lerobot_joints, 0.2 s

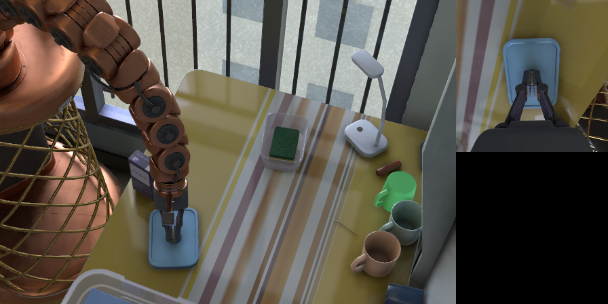R joints -31 16 10 26 -67 10 -71, 579 147 31, 26 -18 -95, -56 -83 0, 4. Torso joints 549. Camera 1299 -259 1442, -47 36 -80, 60 80 1
{"j1.pos": -30.7, "j2.pos": 16.3, "j3.pos": 10.0, "j4.pos": 26.0, "j5.pos": -66.8, "j6.pos": 9.7, "j7.pos": -71.1, "grip.pos": 4, "t1.pos": 549.1}

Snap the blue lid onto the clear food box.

{"j1.pos": -31.0, "j2.pos": 16.2, "j3.pos": 10.2, "j4.pos": 25.9, "j5.pos": -66.6, "j6.pos": 9.8, "j7.pos": -71.5, "grip.pos": 0, "t1.pos": 548.8}
